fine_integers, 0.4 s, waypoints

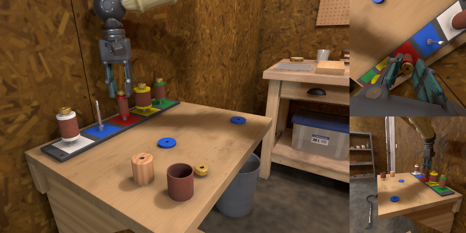R 926 -419 991, 1 0 -100, 98 19 1, 35. Base. Camera 631 208 1165, 19 -91 -37, -98 -19 -4
92556,-41875,99095,19926,24222,76,3491,0,0,0

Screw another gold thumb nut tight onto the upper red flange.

92597,-41845,99084,19437,24641,63,1695,-6,1,-4
